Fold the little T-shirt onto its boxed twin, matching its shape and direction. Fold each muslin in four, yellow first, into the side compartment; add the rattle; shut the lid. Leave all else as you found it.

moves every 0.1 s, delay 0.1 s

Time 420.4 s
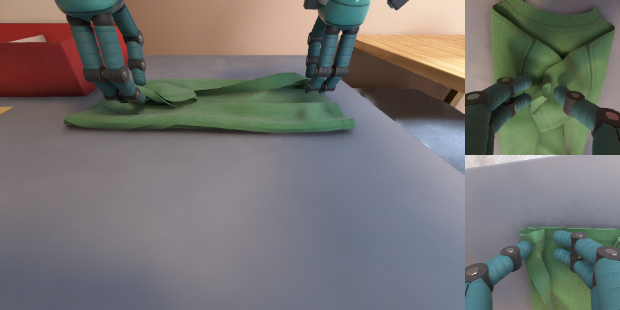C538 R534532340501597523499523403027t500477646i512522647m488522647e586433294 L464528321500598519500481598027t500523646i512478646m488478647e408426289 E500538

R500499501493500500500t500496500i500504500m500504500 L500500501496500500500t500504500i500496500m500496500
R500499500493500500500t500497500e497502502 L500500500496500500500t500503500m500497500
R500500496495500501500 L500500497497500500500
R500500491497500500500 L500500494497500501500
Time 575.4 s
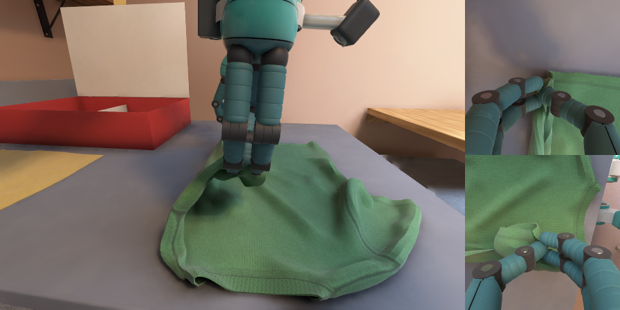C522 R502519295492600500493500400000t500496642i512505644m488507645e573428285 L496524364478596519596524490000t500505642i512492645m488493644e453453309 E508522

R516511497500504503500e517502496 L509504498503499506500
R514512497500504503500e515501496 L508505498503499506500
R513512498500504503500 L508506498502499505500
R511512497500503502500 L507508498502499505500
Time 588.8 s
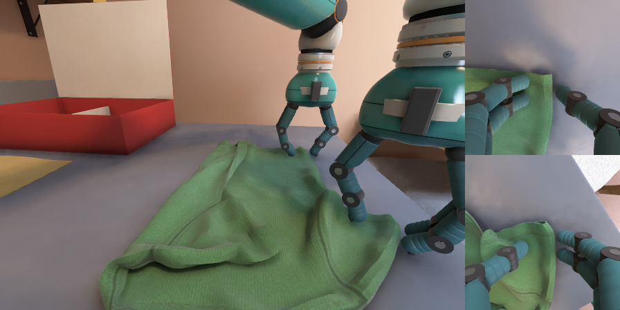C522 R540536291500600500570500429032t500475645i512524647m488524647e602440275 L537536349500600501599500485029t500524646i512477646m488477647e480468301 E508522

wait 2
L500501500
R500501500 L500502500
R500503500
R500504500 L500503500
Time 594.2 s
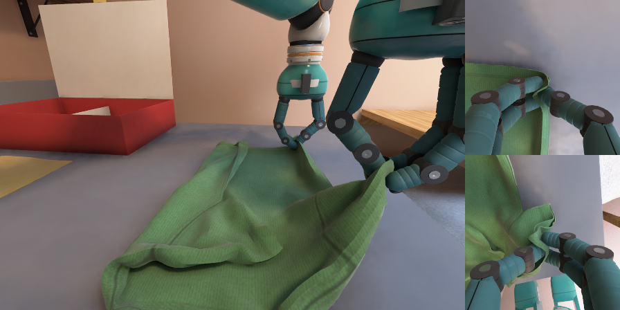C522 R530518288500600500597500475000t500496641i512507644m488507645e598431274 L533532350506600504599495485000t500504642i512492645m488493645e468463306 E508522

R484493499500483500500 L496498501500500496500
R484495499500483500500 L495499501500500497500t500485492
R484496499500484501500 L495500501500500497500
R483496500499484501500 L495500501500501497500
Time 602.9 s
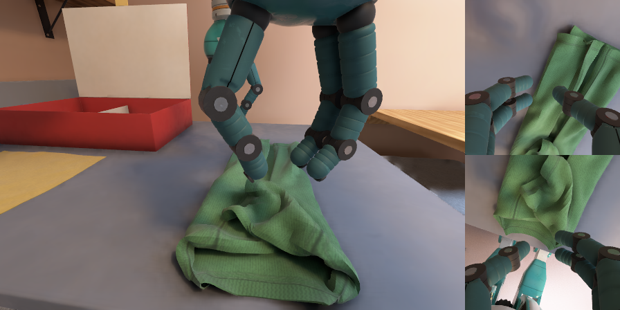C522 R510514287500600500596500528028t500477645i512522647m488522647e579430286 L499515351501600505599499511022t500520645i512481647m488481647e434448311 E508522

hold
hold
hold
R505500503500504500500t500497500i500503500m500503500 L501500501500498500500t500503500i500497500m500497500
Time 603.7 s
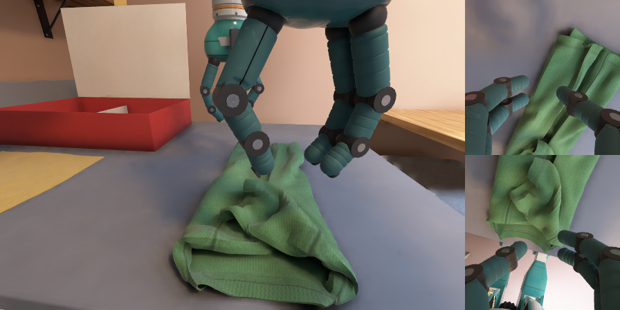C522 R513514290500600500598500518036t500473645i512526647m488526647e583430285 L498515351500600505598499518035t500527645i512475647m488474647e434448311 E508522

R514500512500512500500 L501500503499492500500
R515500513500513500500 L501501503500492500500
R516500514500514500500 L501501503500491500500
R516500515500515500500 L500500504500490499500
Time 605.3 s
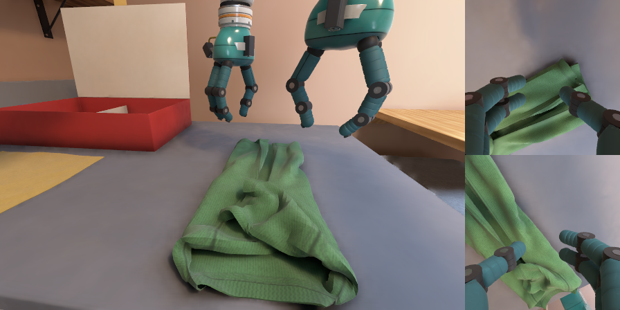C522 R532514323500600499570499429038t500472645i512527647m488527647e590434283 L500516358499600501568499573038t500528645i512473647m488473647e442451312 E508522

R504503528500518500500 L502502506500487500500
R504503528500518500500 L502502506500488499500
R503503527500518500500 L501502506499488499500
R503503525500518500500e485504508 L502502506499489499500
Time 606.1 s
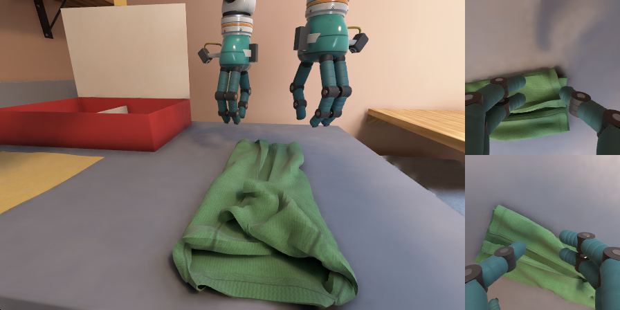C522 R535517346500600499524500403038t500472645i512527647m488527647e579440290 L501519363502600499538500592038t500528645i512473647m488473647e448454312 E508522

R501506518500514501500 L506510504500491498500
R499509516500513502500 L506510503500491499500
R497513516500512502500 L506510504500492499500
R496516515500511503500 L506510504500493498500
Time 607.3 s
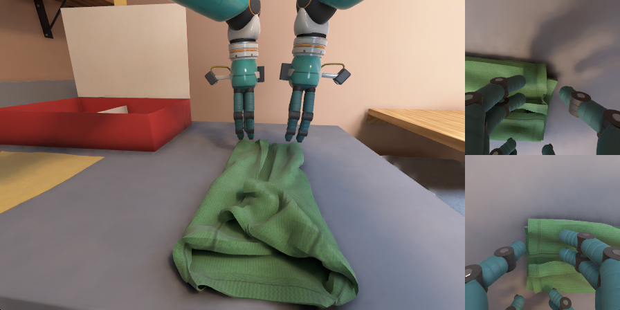C522 R533528360493600500486500401038t500472645i512527647m488527647e569453295 L507528367507600499514500599038t500528645i512473647m488473647e455461311 E508522

R500507500 L502507499
R500510500 L503510499500500499500
R500511500 L503511499
R500510500 L502510499
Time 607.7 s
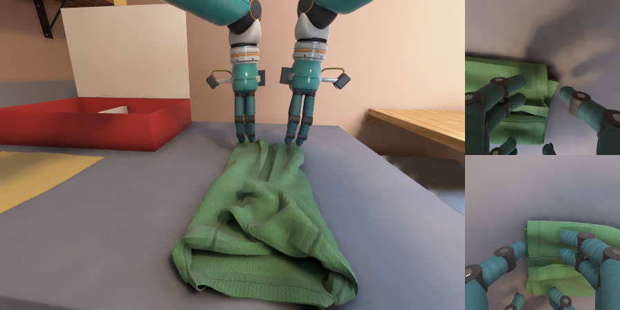C522 R533532360492600501486500401038t500472645i512527647m488527647e570455295 L508532367508600499514500599038t500528645i512473647m488473647e455463311 E508522

R500508500500500501500 L502508499
hold
hold
hold
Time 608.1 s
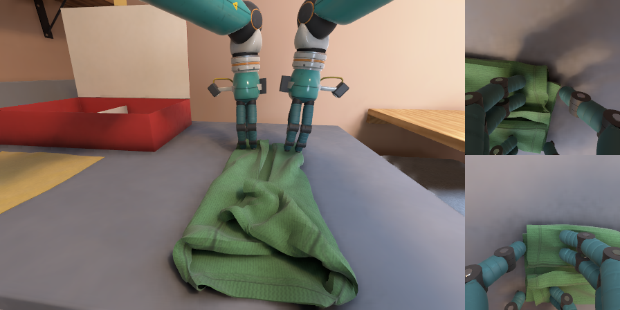C522 R533534360492600501486500401038t500472645i512527647m488527647e570456295 L508534366508600499514500599037t500528645i512473647m488473647e456464311 E508522

L500501500
hold
Li500499500
R500501500 L500501500
R500503500 L500502500
R499504500 L500503500
R499504500 L501503500
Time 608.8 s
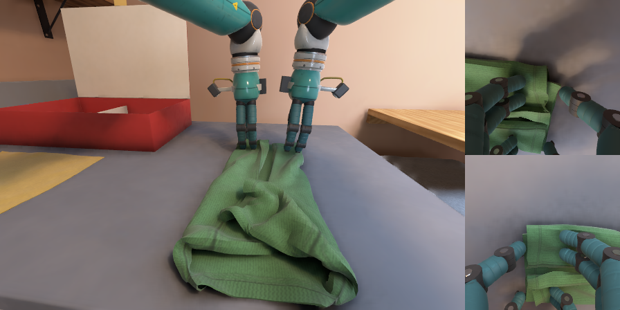C522 R533535360492600501486500401037t500472645i512527647m488527647e570457295 L508534366508600499514500599037t500528645i512473646m488473647e456465311 E508522

R500504500 L501503500
R500504500
R500504501 L500504500
R500504501 Lm500499500
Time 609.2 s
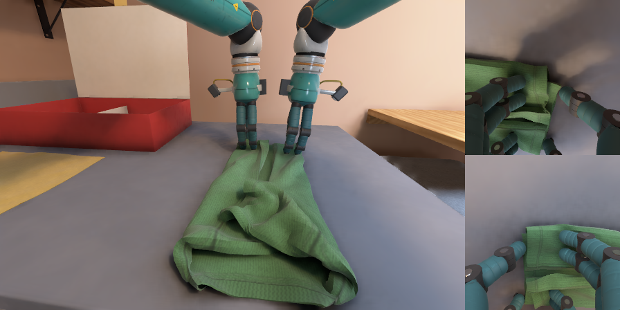C522 R533536360492600501486500401037t500472645i512527646m488526647e569458296 L508534366508600499514500599037t500528645i512474646m488474646e456465311 E508522

Ri500501501m500501500 Li500498501
L501504501
Li500498502
Li500498502
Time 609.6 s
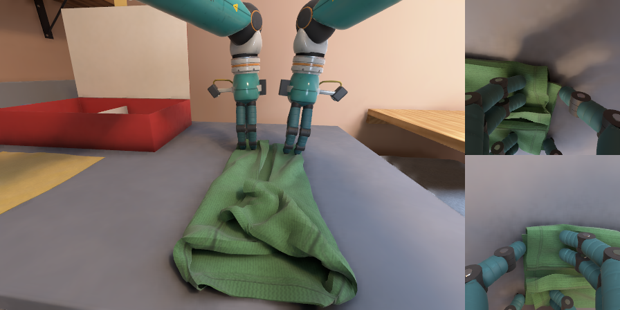C522 R533536360492600501486500401037t500472645i512527646m488527647e569458296 L508534366508600499514500599037t500528645i512473646m488473646e456465311 E508522

R500504500t500502500i500499501m500498500 L501504500t500497500i500500501m500501500
Rt500509498i500494499m500493498 L500504499t500490498i500506499m500507499
R500504499t500517495i500488498m500487497 L500504498t500483495i500512497m500513497
R500503499t500522491i500483495m500482494 Lt500478491i500517495m500518495
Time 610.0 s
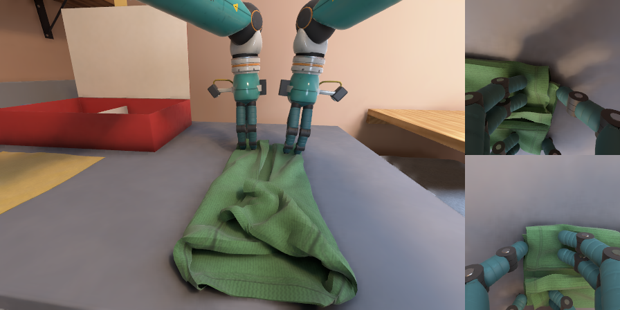C522 R532536360492600501486499401019t500484642i512520644m488519645e569458296 L508535365508600499514500599018t500516642i512481644m488481645e455465312 E508522

Rt500519493i500484496m500484496 L500503500t500482493i500516496m500516495
R500502500t500510497i500490498m500490498 L500502499t500491498i500509499m500509498
R500502499t500502501i500495500m500496500 L500501498t500499502i500504501m500503501
R500502498t500499502i500499501m500499501 L499502498t500502503i500501502m500501502
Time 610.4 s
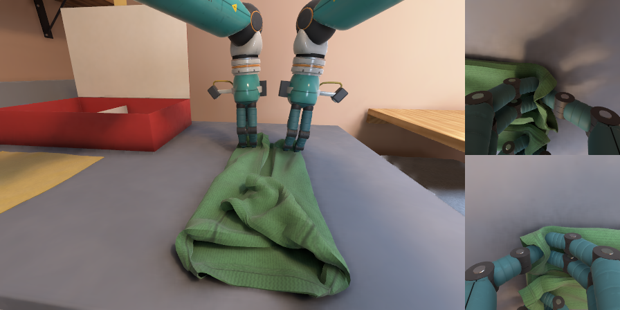C522 R532536359492600501486500401000t500493640i512510643m488509643e570457295 L508535365508600499514500599001t500507641i512490643m488490644e454464312 E508522

R500503498t500498502i500500501m500500501 L500504498t500502502i500500501m500500501
Rt500497503i500502502m500501502 L500504498t500503502i500498501m500499501
R500504498500500500500t500499502i500501502m500500501 L500504497t500502502i500497502
L499504497t500504502i500496502m500497501
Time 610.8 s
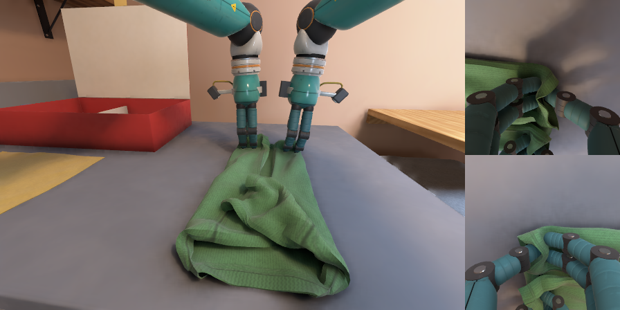C522 R532536359492600502486501401001t500491642i512509643m488509644e571457295 L508535364508600499514500599002t500510643i512491643m488490644e453464312 E508522

R499504498t500505498i500498500m500496499 Li500495503m500497502
R499504497t500506498i500498500 L499504498t500498500i500499502m500500501
Rt500511495i500494498m500492497 L500504497t500491497i500504500m500506499
R500504498t500513494i500493498m500492497 Lt500483492i500509497m500511496
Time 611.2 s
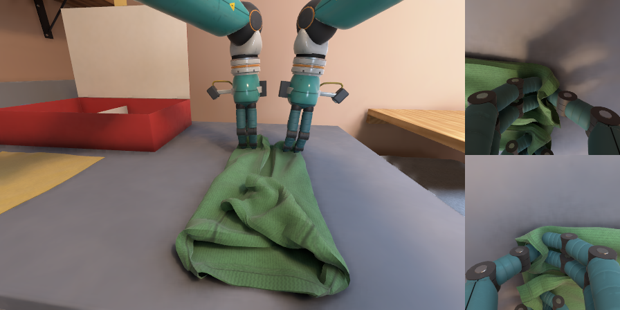C522 R532536358492600502486501401000t500491642i512507643m488507644e571456295 L508535363508600499514500599001t500510643i512493643m488492644e452464312 E508522

R500504497t500515493i500491497m500490496 L499504497t500482491i500510496m500512495
Rt500515492i500491497m500489496 L499504497t500482491i500511496m500512495
R500504498t500516492i500490497 L499504497
R500504497
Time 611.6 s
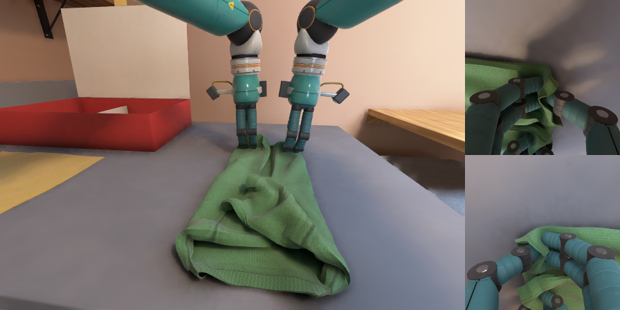C522 R532536358491600502486501401000t500492642i512506643m488507644e572456295 L508535363508600499514499599000t500508643i512494643m488494644e451463312 E508522

Rm500489495 L500504498t500483491
Ri500490496m500488495
Rt500517491 Lm500512495
Li500511496
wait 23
R500500498 L499500499
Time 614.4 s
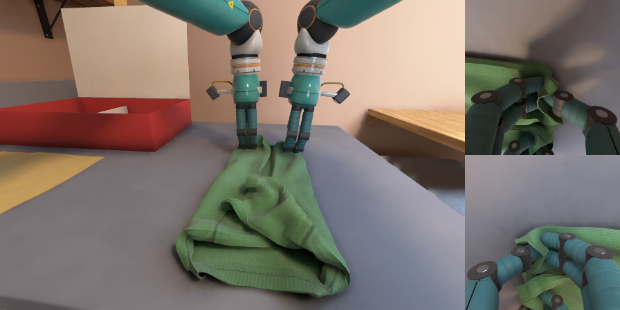C522 R532536357491600502486501401000t500492643i512506643m488506644e572456295 L508535362508600499514499599000t500508643i512494644m488494644e451463312 E508522

R500494498 L499494498
R500488498499500499500 L499488498i500511495
R499484498 L500484497t500482491
R499482496 L499483496
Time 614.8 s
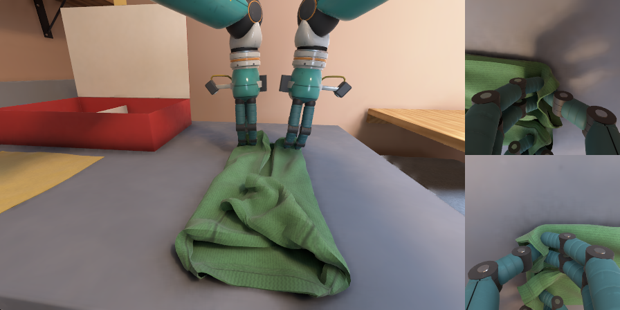C522 R532531356492600501486500401000t500492643i512506644m488506644e573453294 L508529361508600499514500599000t500507643i512494644m488494644e449460312 E508522

R499482495t500517491i500489495 L498483495i500512495
R498481493 L498482493m500513494
R497481491 L498481490t500482490
R497481487501500499500m500487494 L497481487501500500500i500513494m500514494
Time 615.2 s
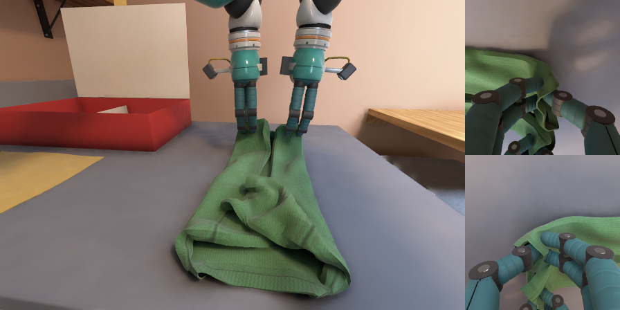C522 R531523353492600501486500401000t500493643i512506644m488507644e575447293 L507522357508600499514499599000t500507643i512493644m488493645e445455312 E508522

R497482484 L496482485
R497482482501500500500 L496484482501500499500
R496485481501500500500 L496486481501500499500
R495488480502500500500 L495487480502500500500
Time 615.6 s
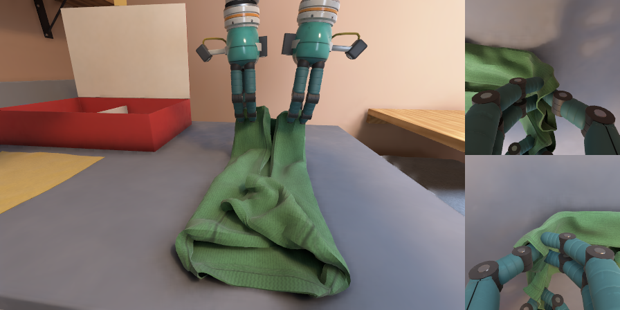C522 R529516345493600504486503401000t500493643i512506644m488507644e580439289 L505515350508600502514497599000t500507644i512493644m488494645e437448311 E508522

R495490480502500500500 L495490480502500500500
R496491480502500499500 L496492480
R495492480502500499500 L496493480501500500500
R496494480502500500500 L496494481502500500500
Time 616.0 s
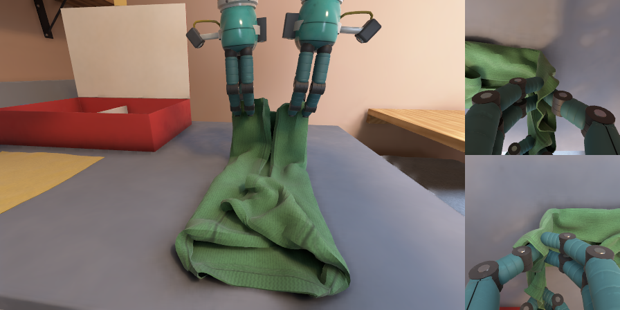C522 R527512336494600507486506401000t500493643i512506644m488506644e584433285 L503511341508599505514493599000t500507644i512493644m488494645e431443310 E508522

R496496481502500500500e505487492 L496495481502500499500
R496497482 L496497482
R496497483501500500500 L496498483501500500500
R497498485 L496499485
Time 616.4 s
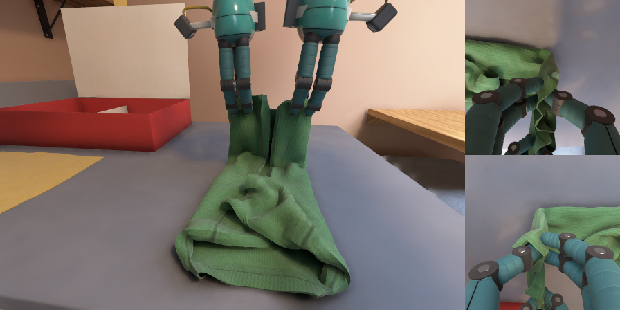C522 R525511329494599510486509401000t500493643i512506644m488506644e586428282 L501510334509599508514491599000t500507644i512493644m488494645e426441308 E508522

R498500487501500499500 L497499487501500500500
R499500492
R499500498 L499500498
hold
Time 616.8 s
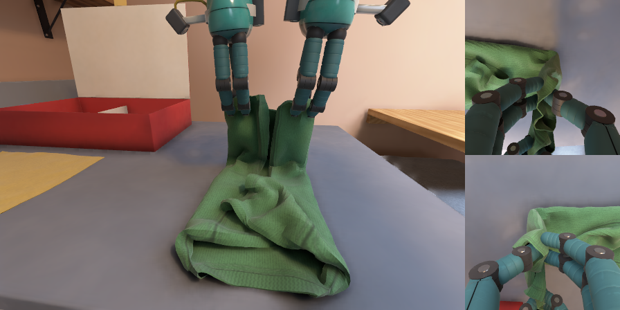C522 R525510326494599511486510402000t500493643i512506644m488506644e586426281 L500510331509599509514490599000t500507644i512493644m488494645e424440307 E508522

hold
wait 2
R500500499 L500500499
R499501495501501500500 L500501495501500500500
R498501491502501500500 L499501491502499500500e497493497
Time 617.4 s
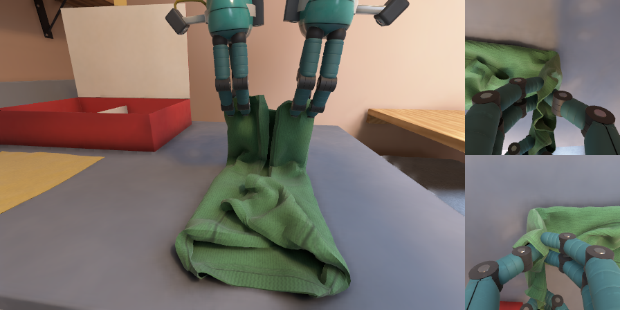C522 R525511326494599511485510402000t500493643i512506644m488506644e587426281 L500510330509599509514490599000t500507644i512493644m488494645e424439307 E508522

R497501488503500500500 L497501488503499499500
R497502486503500500500 L497502486503500499500
R497503485504501500500 L497504484503500500500
R497505484504501500500 L497505483503500500500
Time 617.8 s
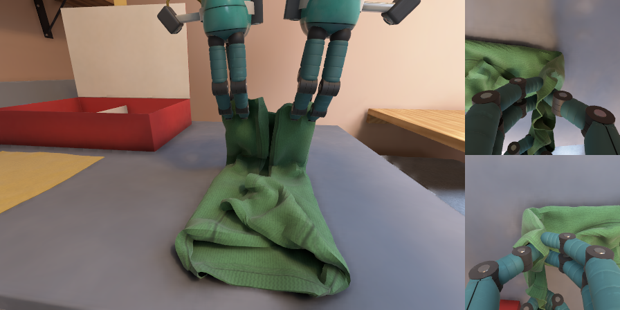C522 R523511320494599516484515402000t500493643i512506644m488506644e587424279 L499511324510599514513485598000t500507643i512494644m488494645e422437306 E508522

R496506482504500499500 L497505482504500499500
R496506481504500499500e495491497 L496506482504499499500
R496507481504500500500 L496507482504499499500
R496508482504501500500 L496508481504500499500
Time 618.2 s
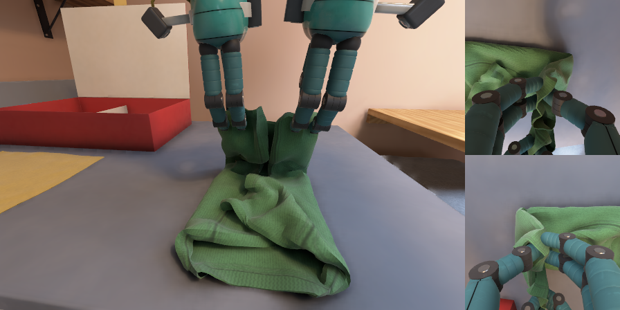C522 R521514312495597522484521404000t500493643i512506644m488506644e586421278 L498513317511597520512479597000t500507643i512494644m488494645e420436305 E508522

R496510482504501499500 L496510481504500500500
R496512483505500499500 L496512482504500500500
R496513483505500499500 L497513483504500500500
R497513484504501500500 L497513483504500499500
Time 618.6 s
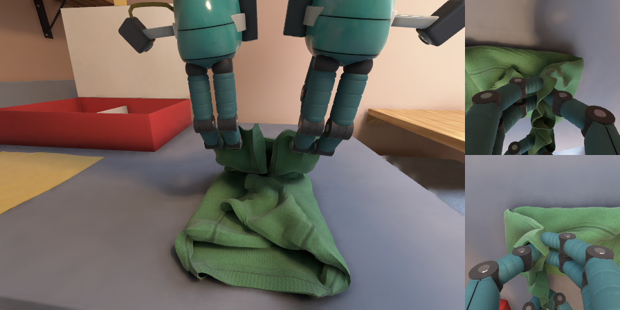C522 R520518305496596528484527405000t500493643i512506644m488506644e582420279 L496518310511596525512473596000t500507643i512494644m488494645e421437306 E508522

R497513486504501500500 L497513485504499499500e506504503
R497513488504500499500 L497513487504499500500e509502503
R498513489503500499500e488505507 L498512489503500500500
R499512490502500500500e491506506 L498512490503500500500
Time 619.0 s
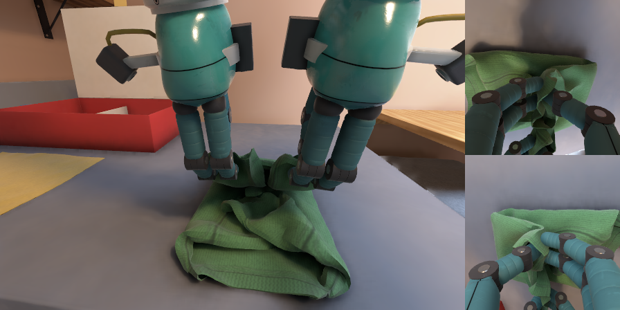C522 R519525299497594533484533407000t500493643i512506644m488506644e578423282 L495524304512594531511468594000t500507644i512494644m488494645e424440307 E508522

R498508492503500500500e490503505 L499509492
R499509493e494508506 L499510493501500500500
R500505497501500500500e497505503 L500505496501500499500
R500502499
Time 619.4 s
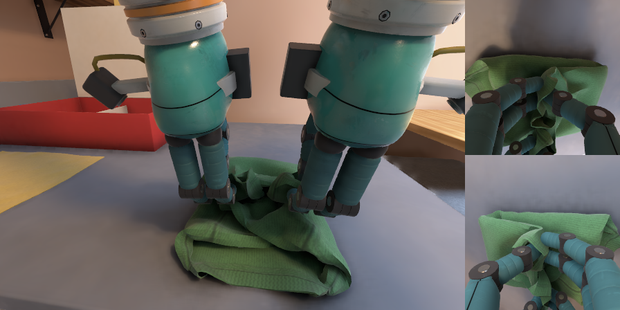C522 R518528296497593536483535408000t500493643i512506644m488506644e575424284 L495527301512593534510465593000t500507644i512494644m488494645e426441308 E508522

hold
hold
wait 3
R500501497499500500500 L499500498499500501500
R500502494498500500500 L498501495498500501500
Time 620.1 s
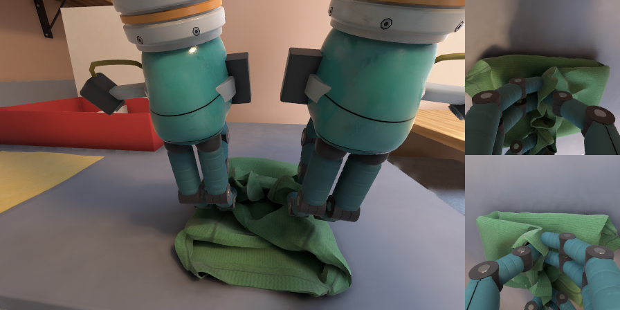C522 R518528296497593536484535408000t500493643i512506644m488506644e575424284 L495527300512593534510465593000t500507644i512494644m488494645e426441308 E508522

R500503492497500500500 L499502493497500501500
R500503492496500500500 L498503492496500501500
R499503492496499500500 L498503493
R499502494497499500500 L499502494497501500500
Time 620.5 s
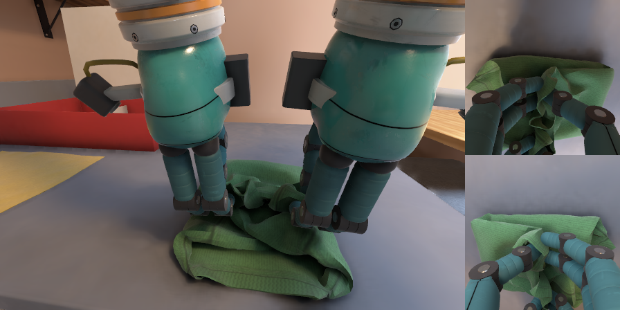C522 R518529293497595532484531406000t500493643i512506644m488506644e575425285 L494528298511595530511469594000t500507644i512494644m488494645e426442309 E508522

R500501495496500500500t500511495i500493498m500492497 L499501495495501500500t500488494i500508497m500509496
R500500496495500500500t500499500i500503501m500502500 L499500496494500501500t500499499i500499500m500499500
R500500497494500501500t500491502i500510503m500510502 L500500497494500501500t500510502i500490502m500490502
R500500497494499501500t500491502e503496497 L500500498494500501500t500509502i500492502m500492502
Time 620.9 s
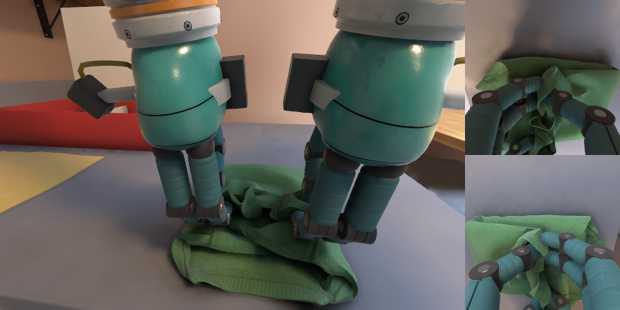C522 R518529290496597525484524404001t500490644i512509645m488509645e577425284 L494529295510597522512477597001t500509644i512491645m488491645e424442308 E508522

R499500497494499501500t500487502i500512502m500512502 L500499497494501501500t500514502i500487502m500487502
R499499497494499501500t500494501i500506501m500505501 L499499497494501501500t500506501i500495501m500495501
R500499497494500501500t500493500i500506500m500506500 L499500497494500501500t500507500i500493500m500493500
R500499497494500501500 L500500497494500501500t500503500
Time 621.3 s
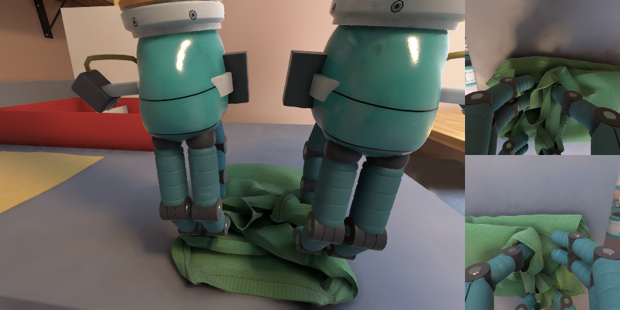C522 R518529289495598517485516402021t500480645i512519647m488518647e578424283 L493528294509599514513485598022t500520646i512481647m488482647e423442308 E508522

R499500497494500501500t500497500 L500499497494500500500
R499500497494499501500 L500499498494501500500
R500500497494499501500 L500500498495501501500
R500500497494500501500 L500500496495500501500
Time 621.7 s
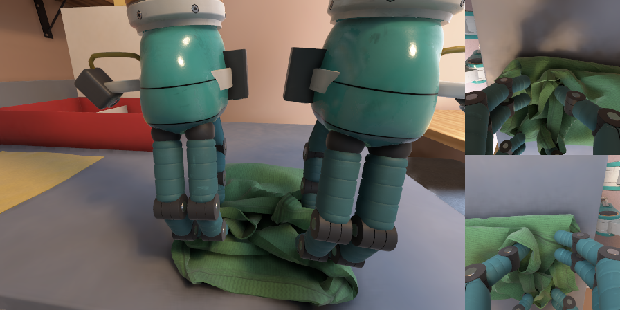C522 R517529287493600507486506401028t500477645i512522647m488522646e580426283 L493528292508600505514494599028t500523646i512478647m488478647e422443308 E508522

R500499493495500500500 L498499493495500501500
R500498489497499500500 L496498490e497496499
R500496489497499500500 L496497490497500500500e499495498
R500494492497500501500 L498494492497500500500
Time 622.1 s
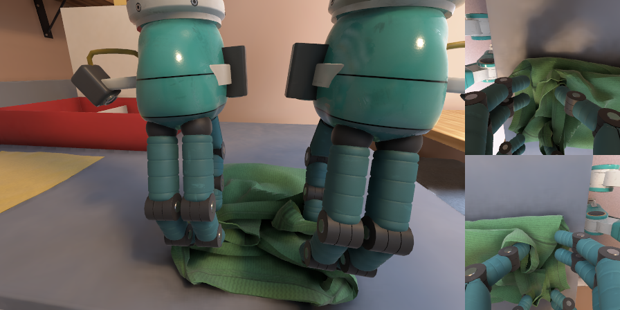C522 R517529284493600502486501401028t500477645i512522647m488522646e582426283 L492528289508600500514499599028t500523646i512478647m488478647e421442307 E508522

R500490497 L499489497
R500485500498500500500 L500485500498501501500
R501482502e505490492 L500482502
R501482504498500500500e506491492 L501482504499500500500
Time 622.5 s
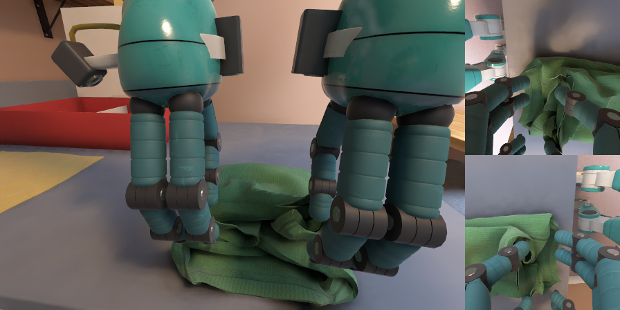C522 R518522283492600498486497401028t500477645i512522647m488522646e584423280 L492521288507600496515503599028t500523646i512478647m488478647e419439306 E508522

R501483508 L501484509498500500500
R502485513498500500500 L502486514
R502488518 L502488519498500501500
R503490521498500501500 L503490522
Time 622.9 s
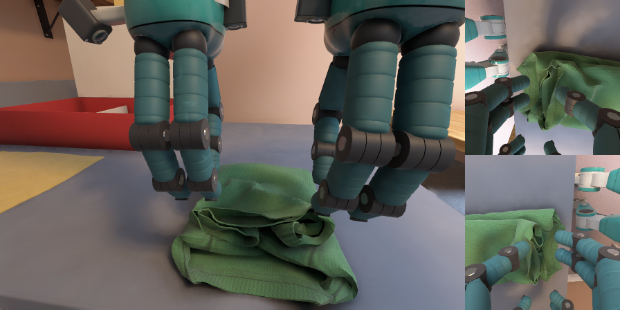C522 R518516288492600496486495401028t500477645i512522647m488522646e587422278 L492515293507600493515506599028t500523646i512478647m488478647e417437305 E508522

R503494522 L504494522498500500500
R503497522498499500500 L504497521498500500500
R503499520497499500500 L503499520498500500500
R503500519 L503500519498500501500
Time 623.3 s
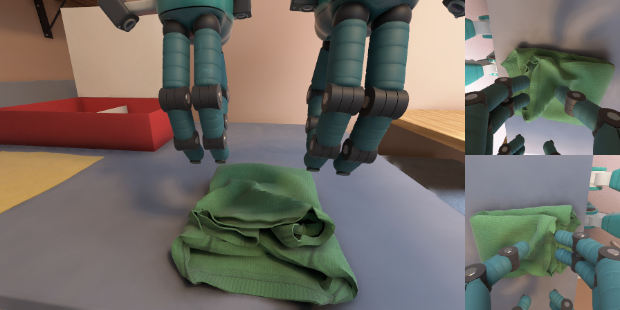C522 R520514297491599492487491401028t500477645i512522647m488522646e589425280 L494513302506599490515509599028t500523646i512478647m488478647e418439306 E508522

R503500518498500500500 L503501518498500501500
R503500517498500500500 L503500517498500500500
R503500516498500501500 L503500516498500500500
R502500514498500501500 L502501515
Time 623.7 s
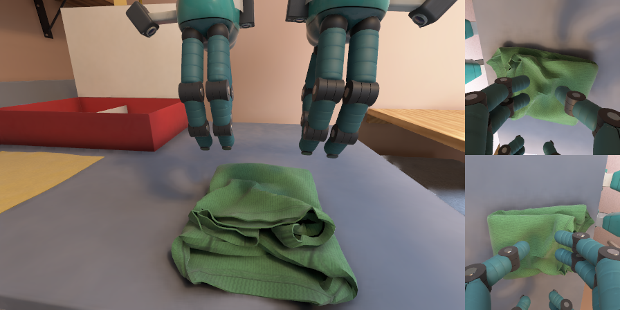C522 R521514304491599490487489402028t500477645i512522647m488522646e589428281 L495513309506599487515512598028t500523646i512478647m488478647e420441307 E508522

R502500513 L502501513499500500500
R502500511499500500500 L502500511499500500500e505499501
hold
L501500502
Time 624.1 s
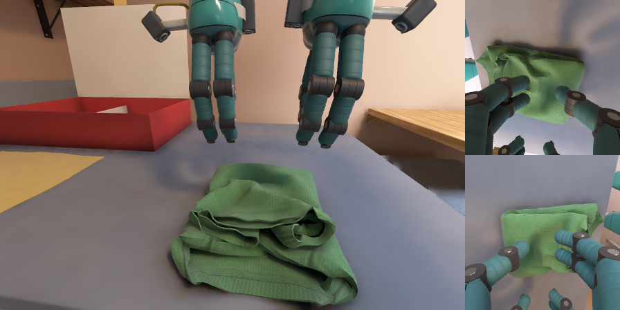C522 R522514309490599487487486402028t500477645i512522647m488522646e588430282 L496513314505599485515514598028t500523646i512478647m488478647e422441307 E508522

R500501500
L500500500500500500500
R500500501t500496500i500505500m500505500 L500500501t500504500i500497500m500496500
R502501506t500493500i500507500m500507500 L501501506t500507500i500493500m500493500
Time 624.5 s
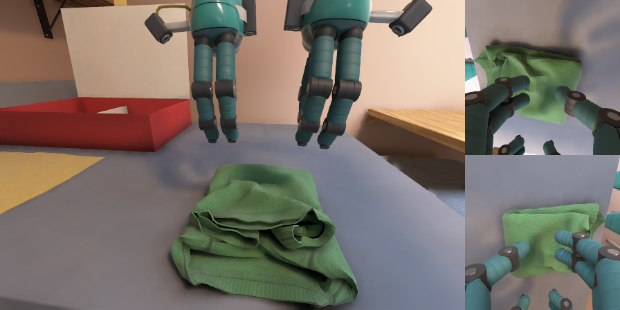C522 R522514309490599488487486402029t500476645i512522647m488522646e588430282 L496513314505599485515514598029t500524646i512477647m488477647e422441307 E508522

R503503511499500500500 L502503512
R503505515i500504500m500504500 L503505516499500500500
R503507516499500499500 L503508517499500501500
R503510515 L503510515
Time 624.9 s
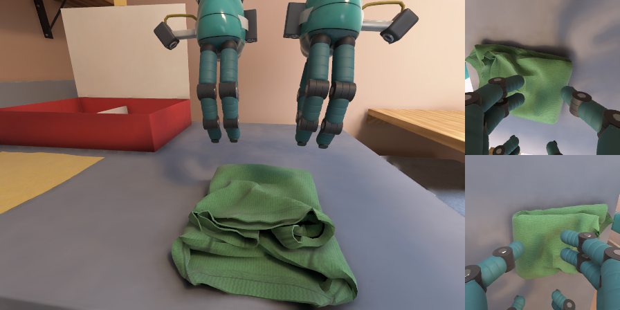C522 R523516315491599486487485402041t500470645i512529647m488529646e587433284 L497515320505599484515515598041t500530646i512471647m488471647e424444309 E508522

R503512513499500500500 L502512513
R502513509e494506505 L502514510499500500500
R500514506e495505504 L502515506
R499513505 L501514504
